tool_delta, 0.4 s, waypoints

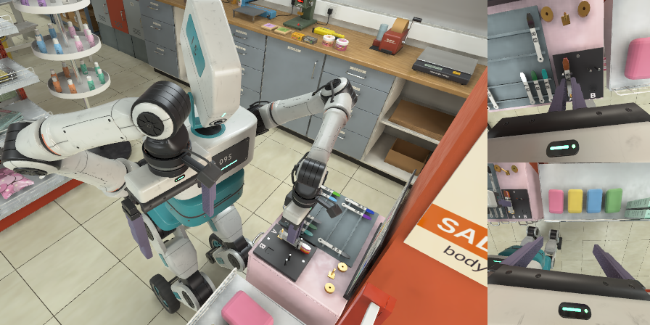R -94 478 338, 0 100 0, -72 0 -69, 128. L 188 745 512, 0 100 0, -60 0 -80, 12. Base. Camera 785, 4 67 74, 100 -6 0

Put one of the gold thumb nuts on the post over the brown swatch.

L500500493500500500508 B500500500
